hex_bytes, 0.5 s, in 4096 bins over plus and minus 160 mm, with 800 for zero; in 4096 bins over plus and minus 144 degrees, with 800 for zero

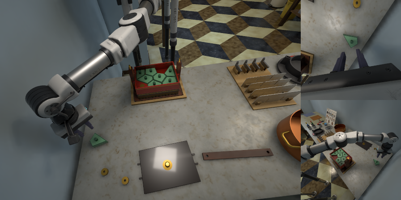R -301 482 198, -6 100 5, -71 0 -70, 33. Base. Camera 623, -8 83 56, 100 9 0

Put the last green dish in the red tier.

816832A2181882EA80A93800800800
